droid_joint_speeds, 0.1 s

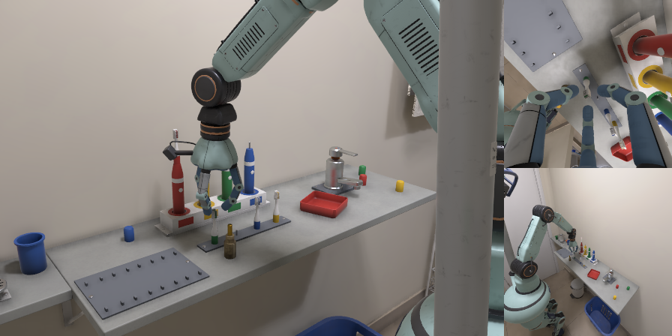R joints -18 24 103 -4 42 81, 466 150 98, 6 1 -100, 49 -87 2, 33, tips 0 -24 147, 21 12 146, -22 12 147. Torso joints 277. Base. Camera -253 635 466, 73 -60 -31, -63 -78 1

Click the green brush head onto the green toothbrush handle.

[0.01, 0.21, 0.06, -0.02, -0.27, 0.03, 0.82, 0.000, 0.002, -0.010, -0.015, -0.013, -0.009, 0.009, -0.007, -0.010, 0.000, 0.000, 0.000, 0.00]
